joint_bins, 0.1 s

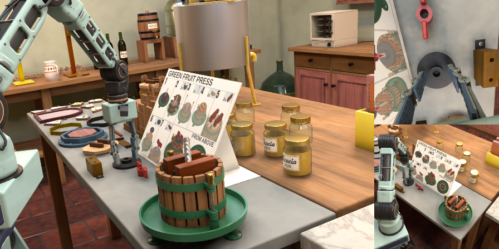R joints -62 43 -2 97 2 40 119, 285 455 32, 0 0 -100, -86 -51 0, 54. Torso joints 405. Base. Camera 426 -911 493, 5 96 -27, 99 -8 -9

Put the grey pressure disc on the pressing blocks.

128 128 128 128 128 128 128 26 128 128 128 128
